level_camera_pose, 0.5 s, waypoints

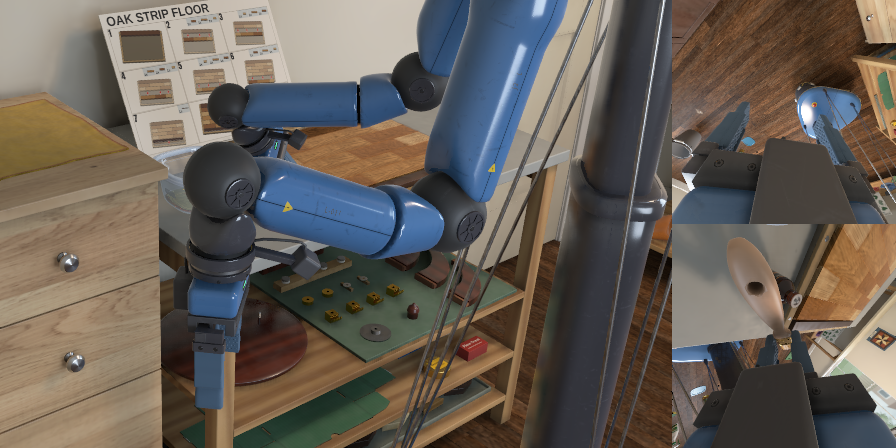R -30 735 1613, 49 77 40, 14 -52 84, 22. L -85 618 860, 0 100 0, 7 0 100, 94. Base. Camera 1626, 3 45 89, 100 -7 0
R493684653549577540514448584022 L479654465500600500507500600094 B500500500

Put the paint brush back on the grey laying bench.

R491691650553574543459478588000
